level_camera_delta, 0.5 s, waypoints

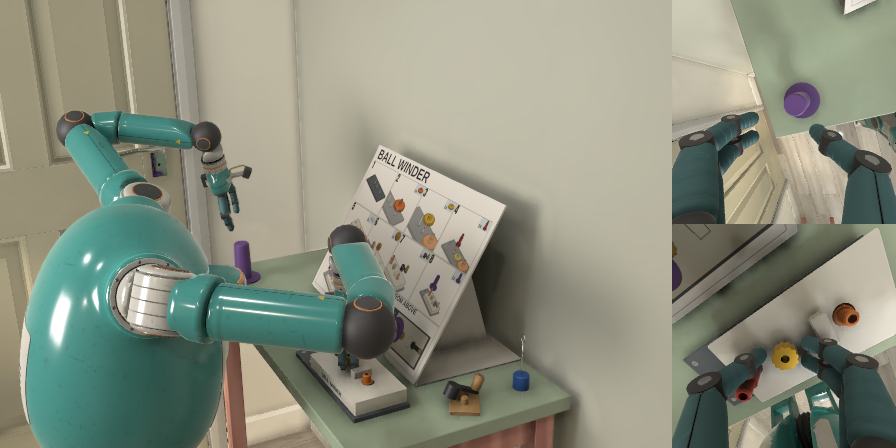R 6 768 1398, 0 100 -1, -9 -1 -100, 37, tips 0 -28 145, 12 26 147, -12 27 147. L -285 651 1923, 15 95 27, 5 27 -96, 55, tips 0 37 145, 12 -35 147, -12 -36 147. Base. Camera 1722, -1 33 94, 100 3 0

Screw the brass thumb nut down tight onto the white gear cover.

R500500500500500500484t500509500i500492500m500492500 L500500500500500500499t500500500i500500500m500500500 B500500500
